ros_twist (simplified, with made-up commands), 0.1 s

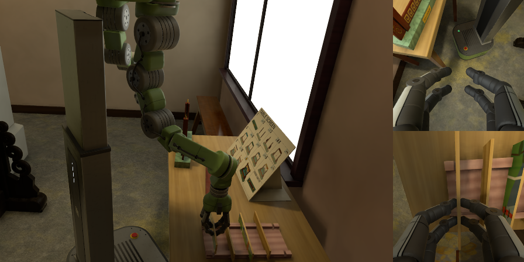R 156 -515 78, -1 -1 -100, 87 -50 0, 0, tips 18 -7 146, 18 9 146, -18 8 146, -18 -8 146. L 352 463 157, -17 -49 -85, -94 34 -1, 24, tips 19 20 146, 18 -20 147, -18 -20 146, -18 20 147. Base. Camera -408 -1144 842, 53 73 -43, 83 -55 8

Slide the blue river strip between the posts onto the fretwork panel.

right_twist: {linear: {x: 0.123, y: 0.050, z: 0.124}, angular: {x: 0.03, y: 0.02, z: -0.49}}
right_gripper: {position: 0.000}
right_thumb: {thumb_x: 0.000, thumb_y: 0.000, thumb_z: 0.000}
right_index: {index_x: 0.000, index_y: 0.000, index_z: 0.000}
right_middle: {middle_x: 0.000, middle_y: 0.000, middle_z: 0.000}
right_ring: {ring_x: 0.000, ring_y: 0.000, ring_z: 0.000}
left_twist: {linear: {x: 0.000, y: 0.000, z: 0.000}, angular: {x: 0.00, y: 0.00, z: 0.00}}
left_gripper: {position: 0.024}
left_thumb: {thumb_x: 0.000, thumb_y: 0.000, thumb_z: 0.000}
left_index: {index_x: 0.000, index_y: 0.000, index_z: 0.000}
left_middle: {middle_x: 0.000, middle_y: 0.000, middle_z: 0.000}
left_ring: {ring_x: 0.000, ring_y: 0.000, ring_z: 0.000}
cmd_vel: {linear: {x: 0.000, y: 0.000}, angular: {z: 0.00}}
